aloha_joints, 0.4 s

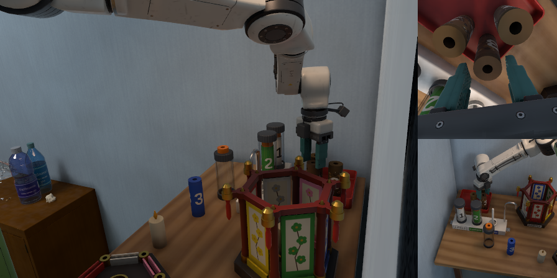R joints -25 82 -121 69 94 -58 -125, 725 471 121, 0 0 -100, 64 -77 0, 49. Torso joints 590. Base. Camera 701 -395 490, -29 90 -32, 96 28 -9
[-0.435, 1.428, -2.117, 1.201, 1.633, -1.010, -2.175, 0.52, 0.590, 0.000, 0.000, 0.000]

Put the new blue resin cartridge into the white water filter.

[-0.345, 1.631, -2.097, 1.508, 1.673, -1.049, -2.023, 0.57, 0.586, 0.000, 0.000, 0.000]
